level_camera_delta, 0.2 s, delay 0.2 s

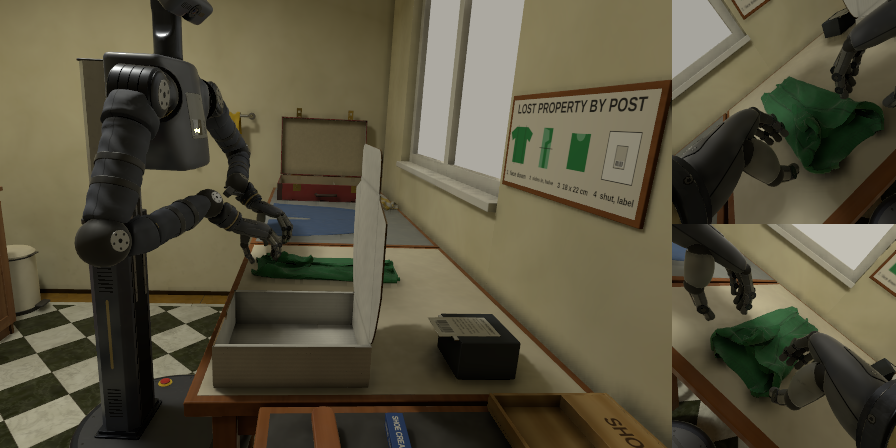R -188 380 1168, 17 96 21, 91 -23 34, 45, tips 15 17 124, 21 77 125, 4 77 125, -13 77 122, -28 80 110. L -175 378 1322, 20 96 -18, -95 23 22, 45, tips 15 -17 124, 21 -77 125, 4 -77 126, -12 -78 122, -28 -80 109. Base. Camera 442, 1 23 97, 100 -5 0

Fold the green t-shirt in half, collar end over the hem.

R495503500500503500500t500500500i500499500m500500500r500500500l500501500 L482506495499497499499t500500500i500499500m500500500r500499500l500499500 B500500500
